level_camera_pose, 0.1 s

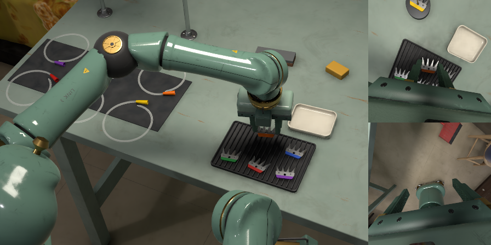R 16 891 425, 0 100 0, 24 0 -97, 110. L 84 1007 869, 5 98 19, 98 -1 -21, 39. Camera 1062, -7 74 66, 100 10 0
R504723356500600500524500403110 L521752467505598519598499479039

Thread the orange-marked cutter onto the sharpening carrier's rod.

L520744476506598518596499472033
